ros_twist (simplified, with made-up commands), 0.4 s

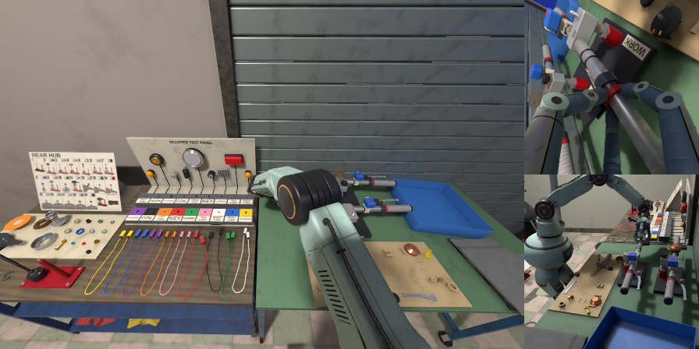R 556 -3 127, -1 -85 -53, -1 53 -85, 22, tips 0 -14 144, 19 10 146, -18 11 146. Base. Camera 57 210 739, 77 -2 -64, -3 -100 0

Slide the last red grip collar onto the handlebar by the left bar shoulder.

twist: {linear: {x: 0.000, y: -0.023, z: 0.000}, angular: {x: 0.00, y: 0.00, z: 0.00}}
gripper: {position: 0.007}
thumb: {thumb_x: 0.000, thumb_y: 0.000, thumb_z: 0.000}
index: {index_x: 0.000, index_y: 0.000, index_z: 0.000}
middle: {middle_x: 0.000, middle_y: 0.000, middle_z: 0.000}
cmd_vel: {linear: {x: 0.000, y: 0.000}, angular: {z: 0.000}}
